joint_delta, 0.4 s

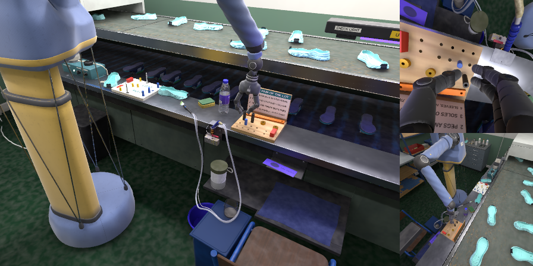R joints 61 96 -108 81 -45 14 -10, 311 -937 857, -1 9 -100, 3 100 9, 21, tips 0 -22 176, 15 21 178, -15 21 178. Torso joints 913. Base. Camera -1010 -1080 1562, 80 24 -55, 30 -95 1

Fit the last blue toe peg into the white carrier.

R486482492468520511481499t500500500i500500500m500500500 B500500500
